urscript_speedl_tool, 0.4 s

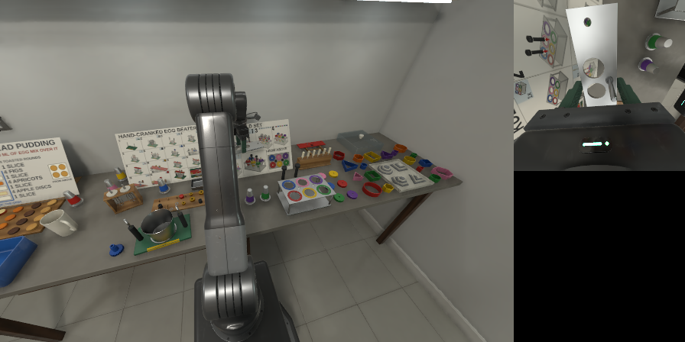R -79 467 741, 0 100 0, 42 0 -91, 66. Base. Camera 685, 0 65 76, 100 0 0

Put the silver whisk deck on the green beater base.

speedl(in_tool([-0.205, 0.056, -0.001, 0.00, 0.01, -1.46]), a=5)
rq_move(126)
set_base([0.000, 0.000, 0.000])
